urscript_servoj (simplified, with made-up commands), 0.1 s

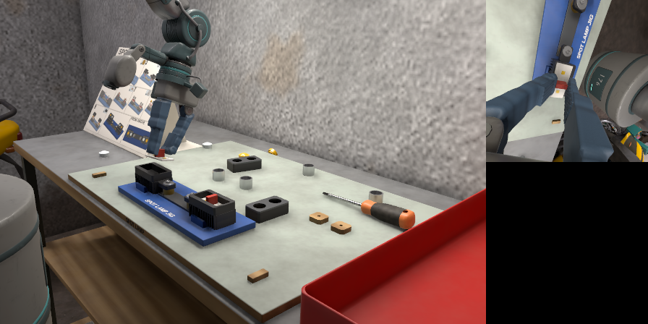R joints 4 25 117 -5 60 -87, 407 -48 109, -38 -5 -92, -92 7 38, 19. Torso joints 133. Base. Camera -69 -811 362, 65 69 -30, 73 -68 0
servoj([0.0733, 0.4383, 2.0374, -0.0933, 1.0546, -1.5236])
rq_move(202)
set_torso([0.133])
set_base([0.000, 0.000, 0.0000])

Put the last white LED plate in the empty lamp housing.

servoj([0.0622, 0.4424, 2.0587, -0.0974, 1.0616, -1.4896])
rq_move(219)
set_base([0.000, 0.000, -0.0004])
